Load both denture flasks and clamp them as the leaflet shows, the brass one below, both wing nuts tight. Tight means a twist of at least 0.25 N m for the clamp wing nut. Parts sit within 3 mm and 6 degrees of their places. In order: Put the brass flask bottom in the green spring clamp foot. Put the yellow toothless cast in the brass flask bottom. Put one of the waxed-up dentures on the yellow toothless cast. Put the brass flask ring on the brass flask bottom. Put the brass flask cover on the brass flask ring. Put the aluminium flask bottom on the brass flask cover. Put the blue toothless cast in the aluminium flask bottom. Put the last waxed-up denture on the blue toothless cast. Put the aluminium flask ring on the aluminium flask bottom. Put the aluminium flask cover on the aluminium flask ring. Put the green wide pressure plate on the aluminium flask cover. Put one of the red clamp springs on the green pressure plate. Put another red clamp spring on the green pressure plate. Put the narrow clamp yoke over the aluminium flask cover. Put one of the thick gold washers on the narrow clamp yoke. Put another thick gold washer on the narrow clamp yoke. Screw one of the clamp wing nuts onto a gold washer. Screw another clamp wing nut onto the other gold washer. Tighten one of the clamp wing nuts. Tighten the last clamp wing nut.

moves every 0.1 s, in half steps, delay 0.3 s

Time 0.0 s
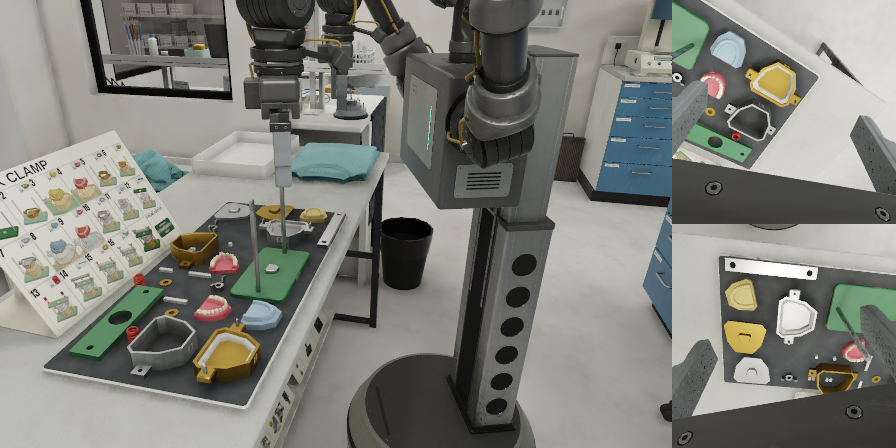C525 R501557525500600500510500401110e508474591 L481557413500600500510500400110e544485402

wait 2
L504500496
L509500491502502500500
L514498484
L521498478504504502500
L527500473504504502500e536504482
L534502468506506503500e545506479
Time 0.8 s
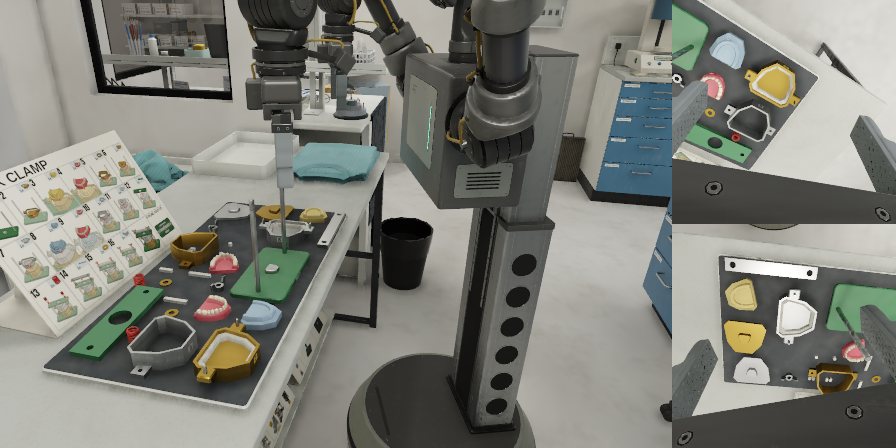C525 R501557525500600500510500401110e508474591 L482557411500600501509501400110e545486401

L538504464508508503500e549510476
L542508465509510505500e554518468
L547514463509512505500e558522467
L553520464511514505500e563528465
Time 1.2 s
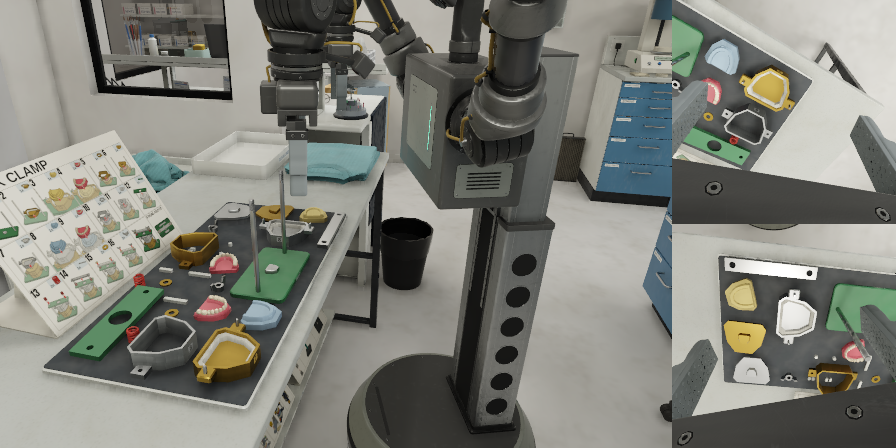C525 R501557525500600500510500401110e507474591 L489557405498600505505505400110e554487397

L556526466513518506500e565536461
L556532472517520508500e565544459
L555540480519524508500e565552459
L554548490521526511500e561560459
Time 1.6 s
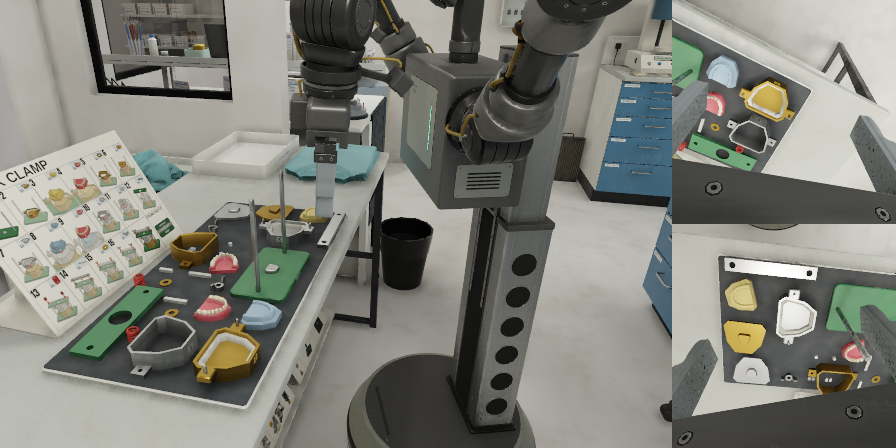C525 R501557525500600500510500401110e507474591 L499561398495599514495513401110e566493389

L550554500523532511500e557568458
L545558511524536515500e551578460
L538562523526540517500e541586461
L526564533526544521500
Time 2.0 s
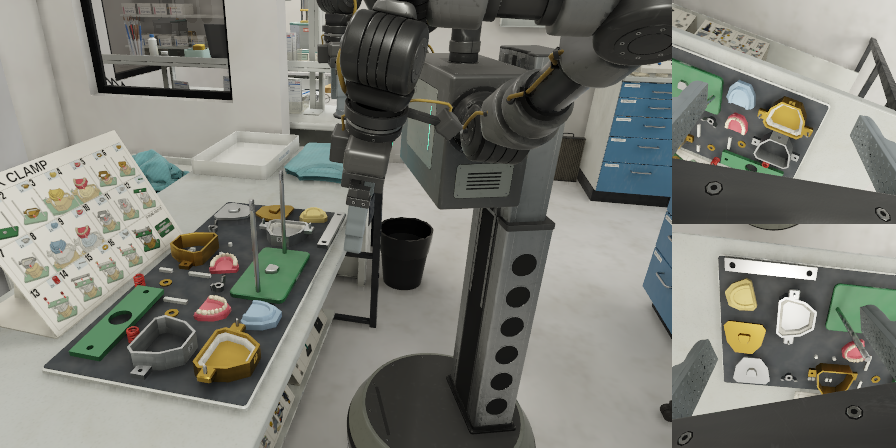C525 R501557525500600500510500401110e507474591 L509570395491595529475527407110e579505381

L515564540523548525500
L503562547521552531500e502596468
L488558551520556537500e492600469
L475554555517558540500e475598473
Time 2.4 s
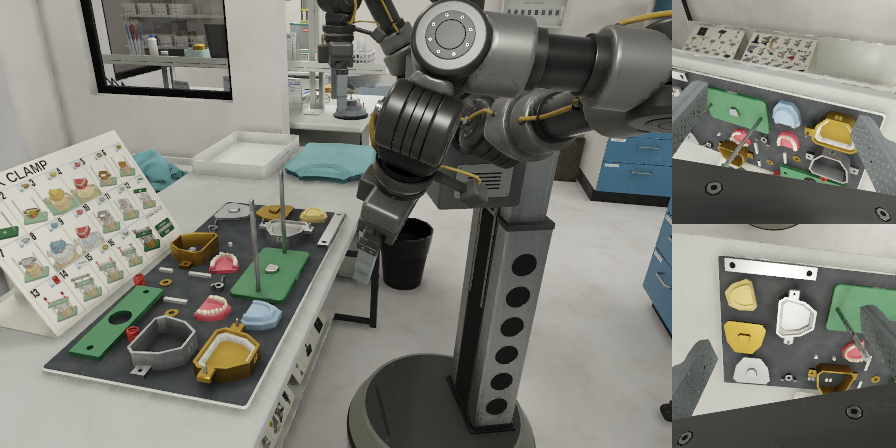C525 R501557525500600500510500401110e508474591 L515583401490587548445535425110e586523373

L466548563513560544500e462592477
L464542570511564546500e448586480
L459534578508566549500e435574484
L458526584506568551500e426564493
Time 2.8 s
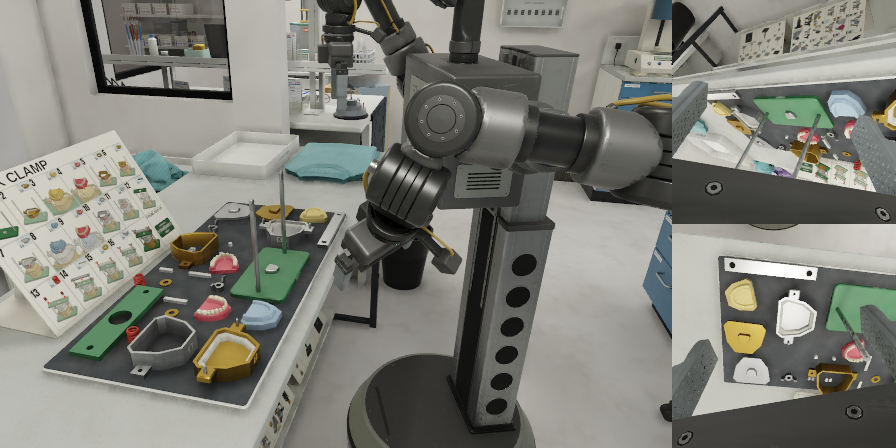C525 R501557525500600500510500401110e507474591 L512593411490578562416526453110e584538368

L457518588504570551500e416550496
L461512588502572551500e407534503
L461506590500574554500e401518506
L468502587498574554500e402504513
